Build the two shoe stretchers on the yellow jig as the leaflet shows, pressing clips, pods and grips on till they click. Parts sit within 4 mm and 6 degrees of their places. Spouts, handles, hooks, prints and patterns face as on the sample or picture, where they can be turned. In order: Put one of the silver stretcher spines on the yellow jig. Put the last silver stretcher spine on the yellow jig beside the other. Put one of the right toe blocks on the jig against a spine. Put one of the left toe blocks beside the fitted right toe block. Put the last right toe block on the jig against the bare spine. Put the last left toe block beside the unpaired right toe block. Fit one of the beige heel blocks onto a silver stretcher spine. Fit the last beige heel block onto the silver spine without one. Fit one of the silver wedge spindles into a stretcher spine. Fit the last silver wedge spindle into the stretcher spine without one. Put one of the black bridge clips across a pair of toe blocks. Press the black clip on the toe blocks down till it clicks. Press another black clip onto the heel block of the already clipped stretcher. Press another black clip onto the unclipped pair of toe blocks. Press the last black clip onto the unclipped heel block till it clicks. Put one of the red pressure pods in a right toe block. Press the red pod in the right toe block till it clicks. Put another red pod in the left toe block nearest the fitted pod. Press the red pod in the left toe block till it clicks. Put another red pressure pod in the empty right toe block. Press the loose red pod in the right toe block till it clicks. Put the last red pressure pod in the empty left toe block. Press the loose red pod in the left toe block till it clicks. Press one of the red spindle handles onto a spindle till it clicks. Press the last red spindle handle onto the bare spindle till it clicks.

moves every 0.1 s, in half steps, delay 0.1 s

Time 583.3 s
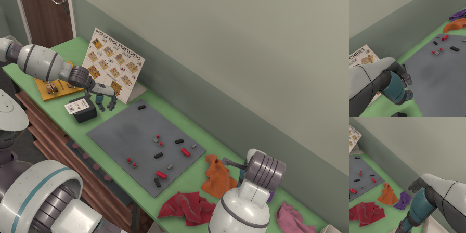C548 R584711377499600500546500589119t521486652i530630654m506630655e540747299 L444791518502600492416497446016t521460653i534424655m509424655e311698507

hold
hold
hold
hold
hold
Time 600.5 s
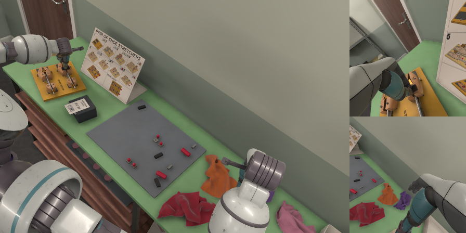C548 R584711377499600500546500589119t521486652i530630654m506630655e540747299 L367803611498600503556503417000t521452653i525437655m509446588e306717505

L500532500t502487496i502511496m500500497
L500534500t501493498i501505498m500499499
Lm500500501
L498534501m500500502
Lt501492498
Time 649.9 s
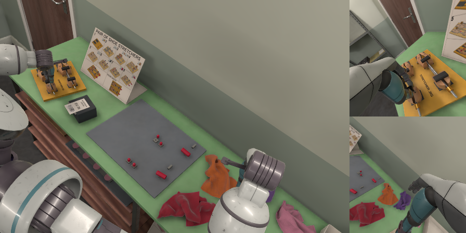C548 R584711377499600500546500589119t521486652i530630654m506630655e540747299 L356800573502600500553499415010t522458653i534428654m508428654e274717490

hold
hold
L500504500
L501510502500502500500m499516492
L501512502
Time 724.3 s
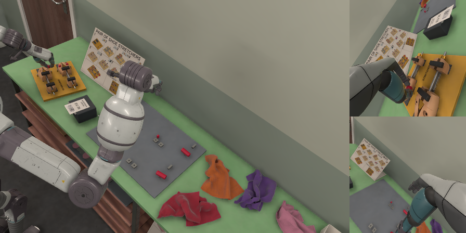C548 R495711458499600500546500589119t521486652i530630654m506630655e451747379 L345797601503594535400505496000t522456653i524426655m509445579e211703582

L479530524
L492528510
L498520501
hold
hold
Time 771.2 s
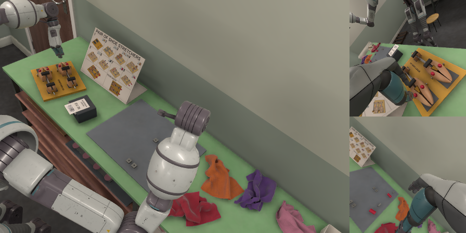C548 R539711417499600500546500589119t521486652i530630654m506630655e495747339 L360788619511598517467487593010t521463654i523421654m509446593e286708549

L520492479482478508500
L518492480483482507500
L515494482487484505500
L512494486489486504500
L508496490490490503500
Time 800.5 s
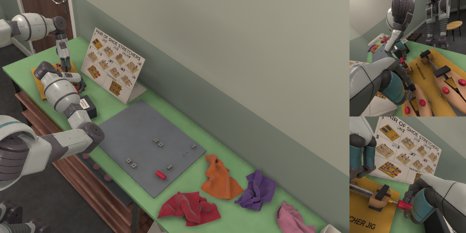C548 R392813570510599512591486539016t516535652i534570653m510573655e432785463 L367806611499600502448498585011t520460653i533429654m508428653e298721549

hold
hold
R500502504
R499502505
R499502505
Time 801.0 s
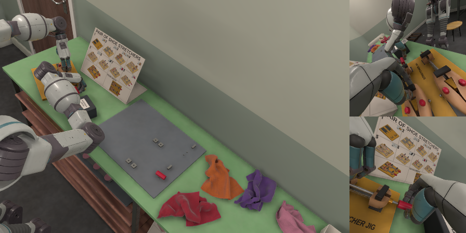C548 R392813569510599512591486539016t515535652i534570653m510573655e432785463 L367806611499600501448498586011t520459653i533428654m508427653e298721549

R499502505
R498502508
R498502508t503529490i498489496
R496502509
R498502508
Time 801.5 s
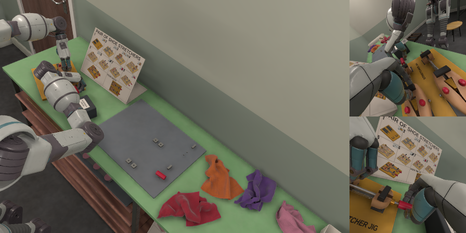C548 R392813571510599512591486539016t515536652i534570653m510573655e431785464 L367806611499600501448498586011t520459653i533428654m508427653e298721549

hold
hold
hold
hold
R496502505500506500500
R492502507500510500500 Li498513495m499513494
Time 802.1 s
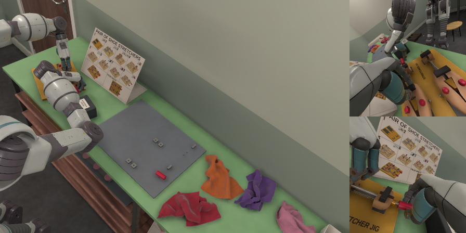C548 R391813571510599512591486539015t514536652i534569653m510574656e430784464 L367806611499600501448499586011t520459653i533428654m508427653e299721549

R492502510
R494502510
hold
hold
hold
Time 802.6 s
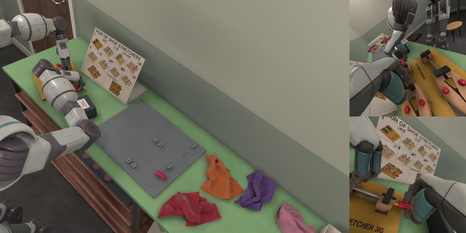C548 R390813573510599512593486535015t514536652i534570653m510574656e427784466 L367806611499600501448499586011t520459653i533428654m508427653e299721549

hold
R496502509t504533488i497488495m498481491 L501518497t505465486i497515493m500515492
R491502517t504534488i497487495 L501520495i497516493
R487502522t505534488m497481491 L503520494t506464485
R485500525 L505520492t506462485i498514495m499514494
R484500528t512534488i497486494m497479490e489482521 L507522489
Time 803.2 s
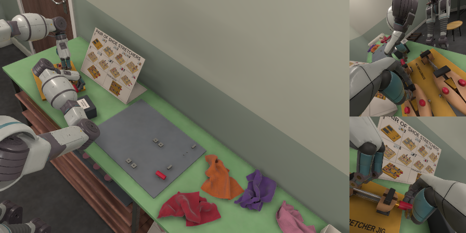C548 R389813574511599511593486534015t512536652i533570654m510574656e425783467 L367806610499600502448498585011t520460653i533429653m509428652e298721549

R481500527e494476522 L509522488
R481500527e496474521
R480500526e495478519 L512524486
Re493484516 Lt506458483
Lm499509495
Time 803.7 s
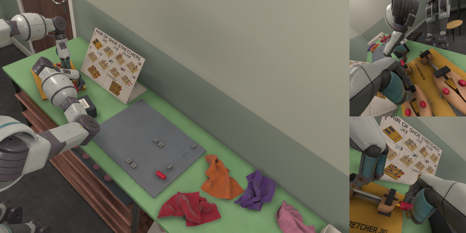C548 R389813576511599510593486534015t511537651i532569653m509574656e426779470 L367806611498600503448497585011t520464654i532432652m509432652e297720549

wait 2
R483500519
hold
R487500513 L512522486
R491500505 L510520489
R496500500 L509520492
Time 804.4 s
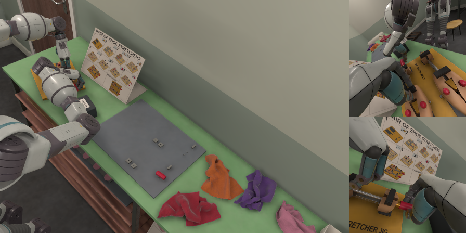C548 R388813577511599511593486534015t511537651i532569653m509574656e426779471 L366806611498600503448496585011t520465654i532433652m509433652e297720549

R496500498 L509518495
R500500496 L506518494
R501500495
R502502496
R502502496
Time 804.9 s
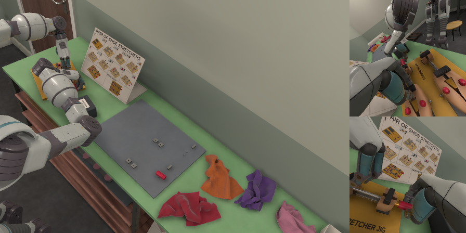C548 R389813575510599512593486535015t514536652i532570653m510573656e428780469 L366806611499600502448498585011t521461653i533430653m509429653e298720549

R503502498
hold
hold
hold
Rt508535487m498480490
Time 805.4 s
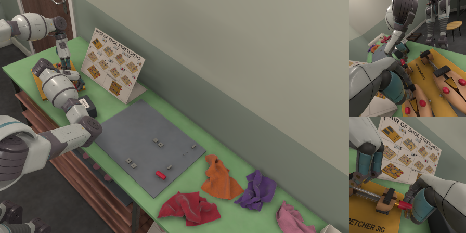C548 R389813574510599512593486535015t515536652i532570654m510573656e429780468 L367806611499600502448498586011t521460653i533429653m509428653e298721549

hold
R503502501 L502518496
R503502498
R504502495
R504502495
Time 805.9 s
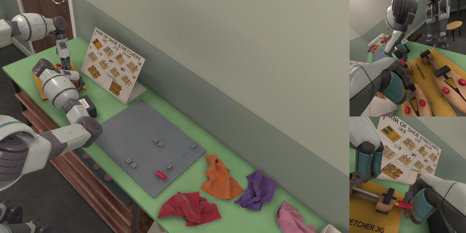C548 R390813573510599512593486535015t515536652i533570654m511573655e429780468 L367806611499600501448498586011t521460653i533429654m509428653e299721549

R504502495
R503502498
R503502498
hold
hold
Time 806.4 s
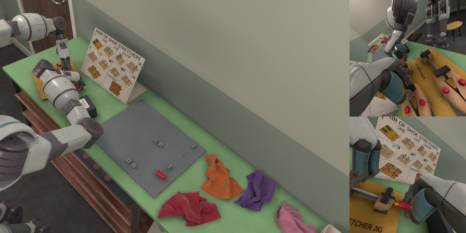C548 R390813572510599512593486535015t515536652i533570654m511573655e430781467 L367806611499600501448499586011t521459653i533428654m509427653e299721549

Rt506535487m496481490
Lt505463485i498515494m498515493
hold
hold
hold
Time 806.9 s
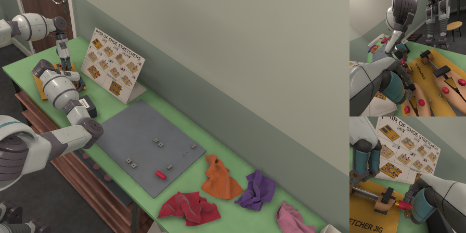C548 R390813572510599512593486535015t514536652i532570654m508573656e430781467 L367806610499600501448499586011t520459653i533428654m508427653e299721549

R498502504 L498512501
R493502504t505526492i499490496m500485493 L498506501t504472490i498512496m500512495
Rt502509498i500496499m500495498 L498502501t501490498i499504499m500504499
Rt500499500i500501500m499500500 L498500501t500501500i500499500m499500500
R498498501m499500500 L500500500m499499500
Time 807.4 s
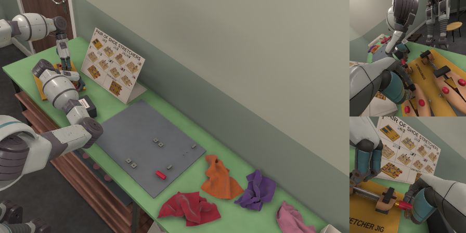C548 R390813572510599512593486535017t514535652i533571654m509574656e429781467 L367806611499600500449499586013t520460654i533427654m509426654e299721549

R498494501i499501500m500501500 L500500500t500500499
R498482501t500500499 Lt500500499i500499499m500499499
R500468500t500498500i500503500m500503500e506484510 L500498500t500502500i500497500m500497500
R499454498t503495500i500510500m500509499e513472518 L499494498t501507500i500492500m501492500
R499446498t505499501i501506500m500506499e537434531 L499488498i500492501m501492501
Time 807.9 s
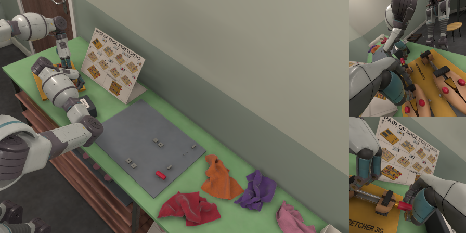C548 R389808573510599512593486535022t513532652i532573654m508577656e430780468 L367805611499600500448499586018t520462653i533424654m508423654e298720549

R506440494498498501500t506498501i501507501m500506499e566396540 L499482498t501504500i500495501m501495501
R520440483498496501500t504497501i501507501m501505500e581384531 L500472500
R547456458496494500500t503498500e593420496 L502462499t500499500
R566472435494492501500m501502500e599460463 L501452497
R583486421493490504500t501502500e604488436 L488448491
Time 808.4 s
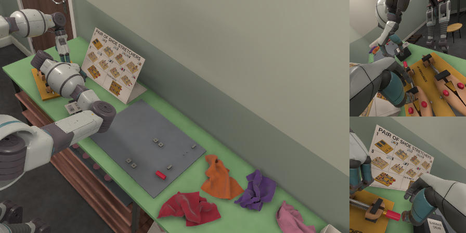C548 R395794568511599512591486538037t520528653i533585655m509586655e445759474 L367798611499600500448499586030t521467653i533418655m509417655e296717549

R586490417495488503500e603494423 L469452483500502500500
R587496416494488501500e600496413 L439470468500504500500
R585500415494488501500t501500500e593496410 L417494454500506500500
R585502415494488501500e590494405 L405510449499506498500
R585502415494488501500e585490401 L410516451497506499500
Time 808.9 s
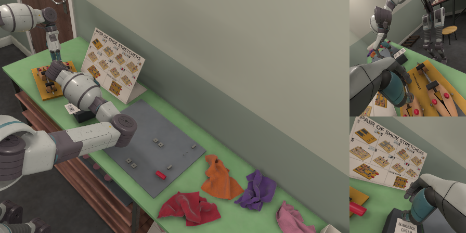C548 R416793547508599509587489548036t521530653i533586655m509586655e471757455 L354790603499600502451498587029t521467653i533418655m509417655e279709548

R586500417494490501500e581484397 L428526461497504499500
R588502418494490501500e575478391 L450534471498504501500
R587504419496488500500e570476387 L475540485
R587504419496488500500e564472381 L491534496
R586506417494488501500e559470377 L499522498
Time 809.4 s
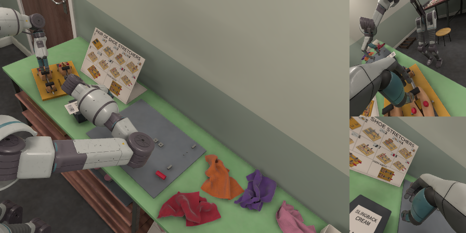C548 R437793525507600506581491557036t521529653i533586655m509586655e491752427 L341798596499600501454499589029t521467653i533418655m509417655e261710544

R586502417496488500500e552462372 L500506500
R583504416496488500500e544460370
R583502416496490500500e538454368
R584504418496490500500e530450366
R586506417496488500500e520446365
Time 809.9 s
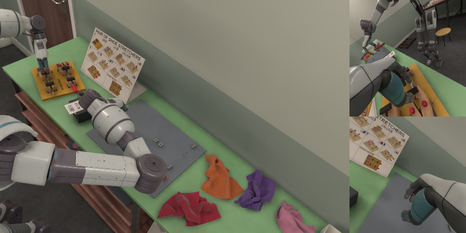C548 R459794504507600503575493565036t521529653i533586655m509586655e504743395 L340799596499600501454499589029t521467653i533418655m509417655e262711544

R586504417496488500500e511442366
R585506415496488500500e504440365
R584504418496488500500e496436372
R584506418496490500500
R586506417496490500500
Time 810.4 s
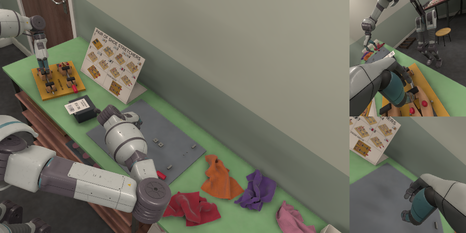C548 R480795483507600500568496574036t521529653i533586655m509586655e506728361 L340799596499600501454499589029t521467653i533418655m509417655e262711544

R586508417496488500500
R584508418496488500500
R583508416497488499500
R583510416497490499500
R584512418497490499500
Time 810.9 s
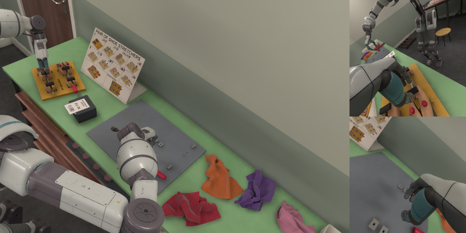C548 R502797461508600497560498580036t521529653i533586655m509586655e500712334 L340799596499600501454499589029t521467653i533418655m509417655e262711544

R580518423496490500500
R572522429496490500500e474464455
R555532444497490499500e482482473
R540540462499492498500
R521542481499496498500
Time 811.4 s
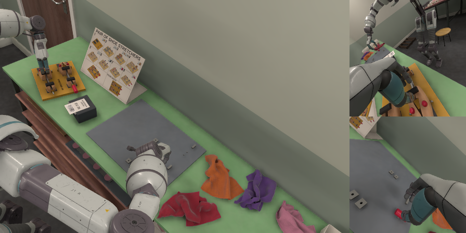C548 R519803444508599495552500585036t521529653i533586655m509586655e493701320 L340799596499600501454499589029t521467653i533418655m509417655e262711544

R506536494
R498522501
hold
hold
hold
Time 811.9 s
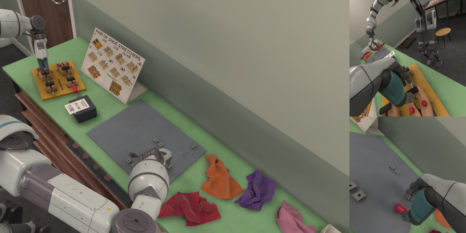C548 R521809442509599494551500586036t521529653i533586655m509586655e493702320 L340799596499600501454499589029t521467653i533418655m509417655e262711544

hold
hold
R499498498
hold
hold
R500500500
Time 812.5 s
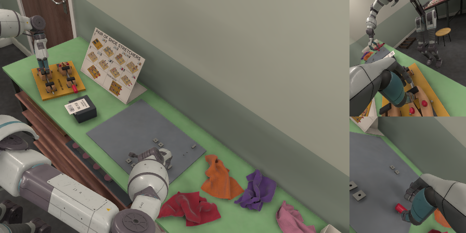C548 R521809442509599494551500586036t521529653i533586655m509586655e493701320 L340799596499600501454499589029t521467653i533418655m509417655e262711544

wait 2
R500510500500504500500 L500508500499500498500
R500520500500510500500 L500516500
R500530500498512501500 L501522502
R500530500498512501500 L501522502
R500530500 L500520500
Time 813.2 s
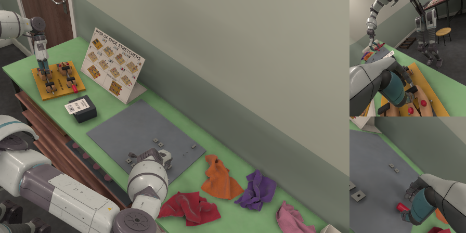C548 R521812442509599494556501583036t521529653i533586655m509586655e494703322 L340802596500600500454500589029t521467653i533418655m509417655e262712545

R500526500 L500516500
R500518500 L500510500
R499512498
L500504500
hold
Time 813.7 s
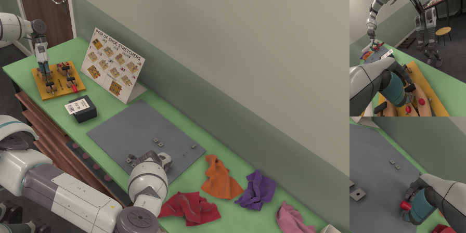C548 R521817442508599493558501581036t521529653i533585655m509586655e495705324 L340806596500600500454500589029t521467653i533418655m509417655e263714545

hold
Rt500501501i501498500m500497500 Lt500498500i500503500m500502500
Rt500504501i500494500m500494500 Lt500495500i500506500m500505500
Rt500505500 Li500506500m500505500
Rt500506500i500494500m500494500 Lt500495500i500506500m500505500
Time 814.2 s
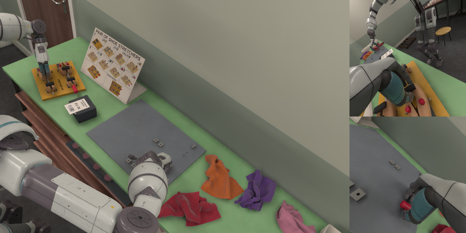C548 R521817442508599493559500581031t522531654i534584655m509582655e495705324 L340806596500600500454500589023t521464653i533422655m509420655e263714545

Rt500501499i500493499m500494499 Lt500496500i500506500m500505500
Ri500493500m500494500 Lt500496500i500506500m500505500
Ri500493500m500494500 Lt500499499i500502499m500501499
Ri500494500m500495500 Lt501488496i499506497m500505497
Ri500492499m500494499 Lt503476492i498511495m499509495
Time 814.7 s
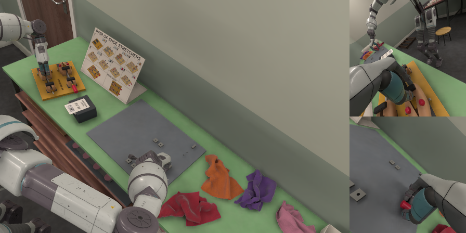C548 R521817442508599494559500581022t521532653i534576655m509574655e495705324 L340806596500600500454500589016t521462653i534426655m509425655e263714545

Ri500492499m500499499 Lt504468488i497516494m499514494
Rt500505500i499496499m499497499 L502498499
Rt501518496i498492497m499492496 Li497517494
Rt503529492i497487495m499486494 Lt504469488
Rt504531489i497484493m499485492 L502498499499498498500
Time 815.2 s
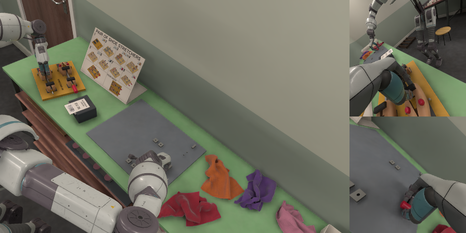C548 R521817442508599493558501581018t521534653i533572655m509572655e495705324 L340806596499600501454499589013t521460653i534427655m509427653e263714545

Rt504532489i497483493m498483492
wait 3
L500500500
L500504500
L500508500
L500514500
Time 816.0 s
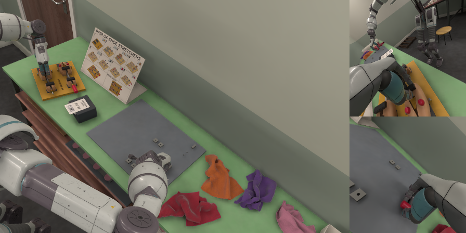C548 R521817442508599493558501581016t521535653i533572655m508571655e495705324 L340806596500600501453499588013t521460653i534427655m509427653e263714545

L500516500
R500500500 L500518500
R500494500
R500482500
R500472500
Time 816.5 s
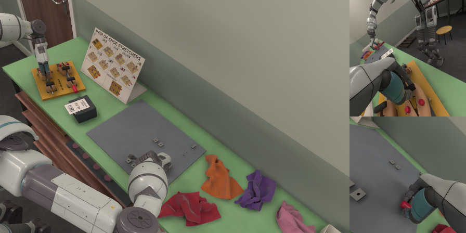C548 R521817442508599493558501581016t521535653i533572655m508571655e495705324 L341806596500600501453499588011t521459653i534427655m509427653e263715545

R501462502
R499460503
R500472504
hold
hold
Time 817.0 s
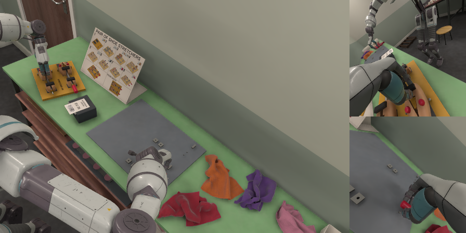C548 R520809442508599493558501581016t521535653i533572655m508571655e494702321 L341806596500600501453499588011t521459653i534427655m509427653e263715545

hold
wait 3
R500500504t503531490
hold
hold
hold
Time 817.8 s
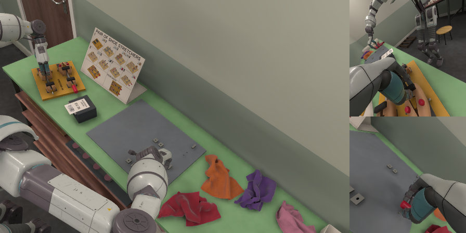C548 R521809442508599493558501581016t521535653i533572655m508571654e494702321 L341806596500600501453499588011t521459653i534427655m509427653e263715545

hold
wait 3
Rt502532489m499484493
R501496502
R501484502
R500468504499496498500
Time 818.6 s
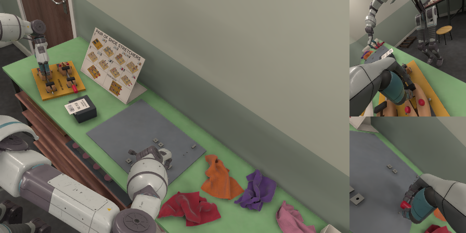C548 R521808442508599493558501581016t521535653i533572655m508571655e494702321 L341806596500600501453499588011t521459653i534427655m509427653e263715545

R493450509499486498500
R477444516500476500500
R451450531500468500500
R429462545500464500500e502510503
R416476554500460500500
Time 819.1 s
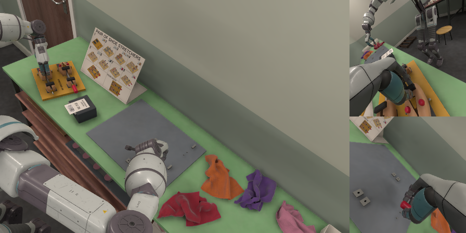C548 R514796446510599494543501590016t521535653i533572655m508571655e492698318 L341806596500600501453499588011t521459653i533427655m509427653e263715545

R413484556501460502500
R409490558499460503500
R409494558498460501500
R409496558500460500500
R409498558500460500500
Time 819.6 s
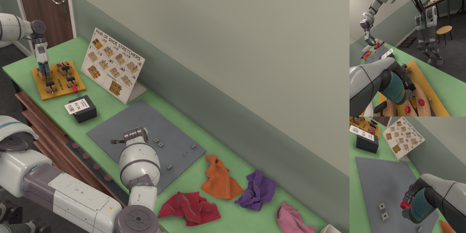C548 R491793460512599498509501600016t521535653i533572655m508571655e496705325 L341806596500600501453499588011t521459653i534427655m509427653e263715545

R408498557501460502500
R409500558499460503500
R411500557498460501500
R409500558500458500500e523548575
R411500557501458502500e521542578
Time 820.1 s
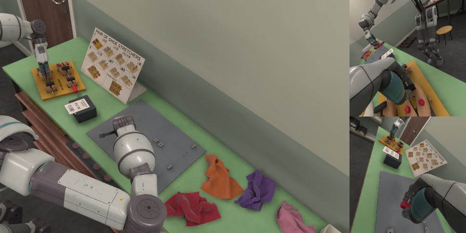C548 R468792474512599502474502596016t521535653i533572655m508571655e502716340 L341806596500600501453499588011t521459653i534427655m509427653e263715545

R408502557501460502500
R408504557498460501500
R408502557500460500500
R411502557500460500500
R413504556501460502500
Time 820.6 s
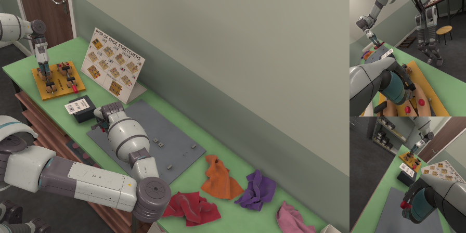C548 R445792488511599506441501581016t521535653i533572655m508571655e507728362 L341806596500600501453499588011t521459653i534427655m509427653e263715545

R411502557499460503500
R411502557500460500500e493536613
R411502557500460500500e486532618
R412502559500460500500e481530618
R412502559500460500500e473530619
